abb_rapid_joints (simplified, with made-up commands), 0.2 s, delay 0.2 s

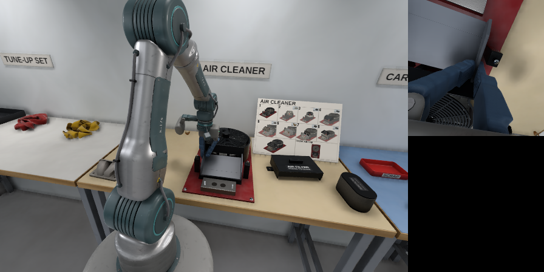R joints 38 13 122 0 45 -11, 367 -263 77, 0 0 -100, 46 89 0, 4. Torso joints 108. Base. Camera -322 -41 536, 85 -27 -45, -29 -96 2
MoveAbsJ [38.0,13.0,121.5,0.0,45.3,-10.6], v10, fine, tool0;
g_MoveTo 3.9;
Set_torso [107.8];
Set_base [0.0,0.0,0.0];

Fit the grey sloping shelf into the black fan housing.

MoveAbsJ [37.5,13.8,121.3,-0.3,44.6,-9.9], v30, fine, tool0;
g_MoveTo 0.4;
Set_base [0.1,-0.1,0.0];
